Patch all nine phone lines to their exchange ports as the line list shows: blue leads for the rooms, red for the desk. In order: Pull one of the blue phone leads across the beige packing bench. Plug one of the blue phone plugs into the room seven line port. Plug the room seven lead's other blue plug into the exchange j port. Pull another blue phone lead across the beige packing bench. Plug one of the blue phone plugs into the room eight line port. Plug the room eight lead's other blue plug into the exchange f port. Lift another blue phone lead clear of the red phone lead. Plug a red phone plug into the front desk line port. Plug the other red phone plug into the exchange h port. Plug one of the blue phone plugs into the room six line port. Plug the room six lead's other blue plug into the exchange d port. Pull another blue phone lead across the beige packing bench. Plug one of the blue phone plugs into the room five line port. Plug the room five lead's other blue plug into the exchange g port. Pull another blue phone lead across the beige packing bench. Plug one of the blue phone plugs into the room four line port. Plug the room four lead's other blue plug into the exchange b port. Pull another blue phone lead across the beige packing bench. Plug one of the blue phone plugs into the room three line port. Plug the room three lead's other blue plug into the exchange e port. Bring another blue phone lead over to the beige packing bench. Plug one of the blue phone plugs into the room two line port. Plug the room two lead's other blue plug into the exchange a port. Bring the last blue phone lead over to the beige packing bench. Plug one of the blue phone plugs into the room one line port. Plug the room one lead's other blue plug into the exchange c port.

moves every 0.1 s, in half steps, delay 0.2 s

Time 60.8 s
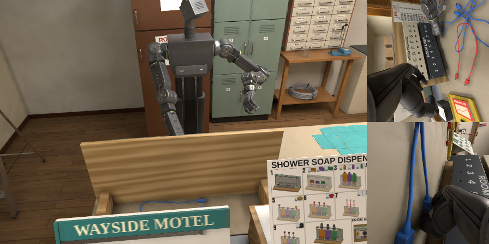C533 R505753503483568429597500476003t513527590i516548590m506538553r492535547l482535543e470680596 L588692565550568447573500569016t514480591i514440591m506464562r492466555l482467550e619682665

Rt501498500i500502500
Rt500496500i499504501
Rt500491501i498511501m500499504r500500503l501499502
Rt501490501i498514502m500498506r500499503l501499504
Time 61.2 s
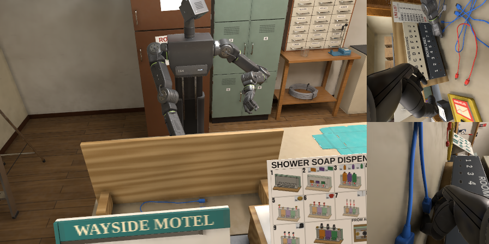C533 R505754503483568429597500476005t513525590i516549589m506538553r492535547l481534543e471679596 L588692565550568447573500569016t514480591i514440591m506464562r492466555l482467550e619682665

R497500506t502492501i498514503m500499507r500499506
Rt502495500i498510502m500500505
Rt502498500i500504501m500501504r500500505l500500504
Rt502506499i501494499m500500502r500500502l500500503
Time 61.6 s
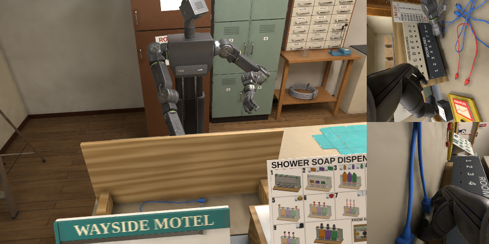C533 R505754503483568429597500476020t513516590i514562591m506536560r492534553l482533547e471679596 L588692565550568447573500569016t514480591i514440591m506464562r492466555l482467550e619682665

Rt502514497i502486496m500500499r500500499l500501500
Rt503521493i504479491m500500497l501500498
Rt502518493i503483492r500500498l501500498
R498498504t501509497i501492498m500500497r500500498l501500498
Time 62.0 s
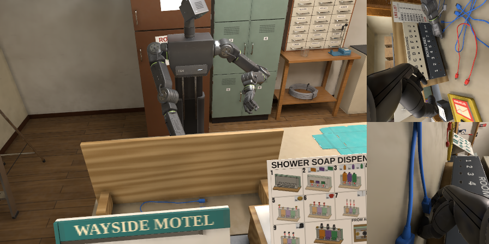C533 R505754503483568429597500476003t514528587i516550587m506536560r492534553l482533548e471679596 L588692565550568447573500569016t514480591i514440591m506464562r492466555l482467550e619682665

Rt500504500i500497501m500500497r500500498l500500498
Rt500498501i499501502r500500498
Rt500493502i499506502m500500497r499500498l500500498
Rt500492503i499507503l500501499
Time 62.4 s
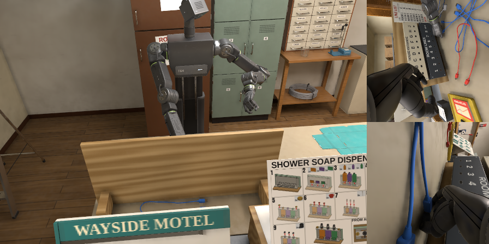C533 R505754503483568429597500477002t514529588i516550589m506537557r492534551l482533546e471679596 L588692565550568447573500569016t514480591i514440591m506464562r492466555l482467550e619682665

Rt500493502m500500501r499501500l500501501
Ri499506502m500500504r500501502l500500502
Rm500500505r500500503l500499503
R494496499e489512507
